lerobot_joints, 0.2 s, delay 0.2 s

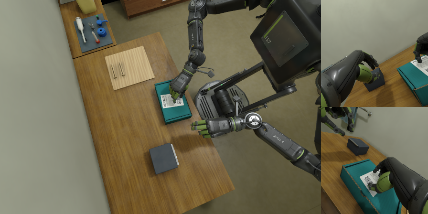R joints 59 31 -80 105 22 -45 64, 518 26 868, 22 33 -92, 83 43 35, 24, tips 14 19 125, 15 72 126, 6 44 74, -10 40 65, -22 39 59. L joints 31 63 -56 130 -21 -50 91, 501 201 942, 67 -19 -72, -73 2 -69, 15, tips 15 -32 124, 24 -62 125, 6 -62 125, -10 -40 66, -22 -39 59. Torso joints 398. Base. Camera 685 280 1631, -8 -30 -95, -96 30 -1
{"right_j1.pos": 59.1, "right_j2.pos": 31.4, "right_j3.pos": -79.7, "right_j4.pos": 104.9, "right_j5.pos": 21.6, "right_j6.pos": -44.6, "right_j7.pos": 63.6, "right_grip.pos": 25, "right_thumb_x.pos": 14.4, "right_thumb_y.pos": 19.1, "right_thumb_z.pos": 124.8, "right_index_x.pos": 15.0, "right_index_y.pos": 71.9, "right_index_z.pos": 125.5, "right_middle_x.pos": 6.3, "right_middle_y.pos": 43.7, "right_middle_z.pos": 74.3, "right_ring_x.pos": -10.3, "right_ring_y.pos": 40.0, "right_ring_z.pos": 65.5, "right_little_x.pos": -21.7, "right_little_y.pos": 39.4, "right_little_z.pos": 59.4, "left_j1.pos": 31.1, "left_j2.pos": 63.4, "left_j3.pos": -56.4, "left_j4.pos": 129.5, "left_j5.pos": -20.9, "left_j6.pos": -49.8, "left_j7.pos": 91.3, "left_grip.pos": 16, "left_thumb_x.pos": 15.0, "left_thumb_y.pos": -31.7, "left_thumb_z.pos": 124.1, "left_index_x.pos": 23.9, "left_index_y.pos": -61.7, "left_index_z.pos": 125.1, "left_middle_x.pos": 6.3, "left_middle_y.pos": -61.6, "left_middle_z.pos": 125.3, "left_ring_x.pos": -10.1, "left_ring_y.pos": -40.3, "left_ring_z.pos": 66.1, "left_little_x.pos": -21.5, "left_little_y.pos": -38.8, "left_little_z.pos": 59.5, "t1.pos": 398.0, "forward.pos": 0.0, "left.pos": 0.0, "turn_left.pos": 0.0}

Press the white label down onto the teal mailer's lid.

{"right_j1.pos": 60.7, "right_j2.pos": 37.6, "right_j3.pos": -77.0, "right_j4.pos": 112.1, "right_j5.pos": 25.0, "right_j6.pos": -48.7, "right_j7.pos": 64.3, "right_grip.pos": 28, "right_thumb_x.pos": 15.4, "right_thumb_y.pos": 18.7, "right_thumb_z.pos": 125.2, "right_index_x.pos": 14.8, "right_index_y.pos": 72.0, "right_index_z.pos": 125.5, "right_middle_x.pos": 6.2, "right_middle_y.pos": 43.8, "right_middle_z.pos": 73.8, "right_ring_x.pos": -10.4, "right_ring_y.pos": 40.0, "right_ring_z.pos": 65.6, "right_little_x.pos": -21.4, "right_little_y.pos": 39.5, "right_little_z.pos": 59.4, "left_j1.pos": 41.1, "left_j2.pos": 71.2, "left_j3.pos": -56.1, "left_j4.pos": 125.5, "left_j5.pos": 4.8, "left_j6.pos": -40.2, "left_j7.pos": 83.1, "left_grip.pos": 15, "left_thumb_x.pos": 15.1, "left_thumb_y.pos": -31.7, "left_thumb_z.pos": 123.9, "left_index_x.pos": 23.8, "left_index_y.pos": -61.8, "left_index_z.pos": 125.1, "left_middle_x.pos": 6.4, "left_middle_y.pos": -61.3, "left_middle_z.pos": 124.8, "left_ring_x.pos": -10.2, "left_ring_y.pos": -40.1, "left_ring_z.pos": 65.7, "left_little_x.pos": -21.3, "left_little_y.pos": -38.8, "left_little_z.pos": 59.5, "t1.pos": 398.0, "forward.pos": 0.0, "left.pos": 0.0, "turn_left.pos": 0.0}
